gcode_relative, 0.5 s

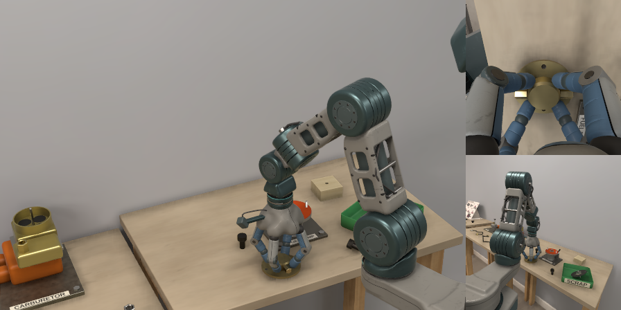R 531 -11 27, 0 0 -100, 39 -92 0, 41, tips 0 -29 157, 30 0 157, 0 31 157, -30 0 157. Base. Camera -461 1125 1142, 62 -62 -48, -72 -69 -4

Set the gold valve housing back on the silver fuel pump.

G91 G1 X13.8 Y-23.3 Z70.3 A0.0 B0.0 C0.0 S26.2
